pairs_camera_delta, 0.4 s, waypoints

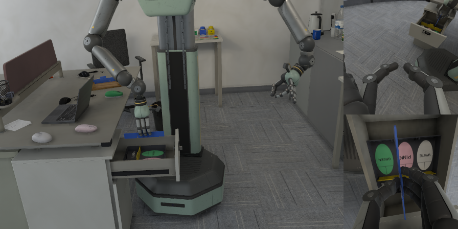R -134 90 1818, 13 96 26, -3 27 -96, 0, tips 0 -8 144, 23 7 147, 0 7 147, -23 7 146. L 501 -97 1713, -69 72 -13, -47 -30 83, 10, tips 0 15 145, 23 -102 129, 0 -12 147, -23 -101 131. Base. Camera 912, -6 -92 -38

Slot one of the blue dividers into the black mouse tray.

R: position x=+2 y=+46 z=+15 rotation rx=-0.6 ry=-0.1 rz=+0.2 thumb thumb_x=+0 thumb_y=+22 thumb_z=-13 index index_x=+0 index_y=-14 index_z=-7 middle middle_x=+0 middle_y=-16 middle_z=-8 ring ring_x=+0 ring_y=-12 ring_z=-6 | L: position x=+0 y=+0 z=+0 grip=+1 thumb thumb_x=+0 thumb_y=+0 thumb_z=+0 index index_x=+0 index_y=+0 index_z=+0 middle middle_x=+0 middle_y=+0 middle_z=+0 ring ring_x=+0 ring_y=-2 ring_z=-2 | base forward=+0 left=+0 turn_left=+0.0
